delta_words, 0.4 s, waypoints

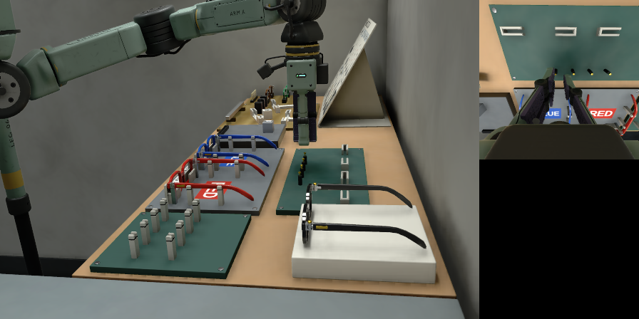R 110 246 916, -1 100 -1, -20 -1 -98, 16. Camera 1119, -2 30 95, 100 7 0

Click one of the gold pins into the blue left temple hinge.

R right 8 down 8 away 5 tipaway 0
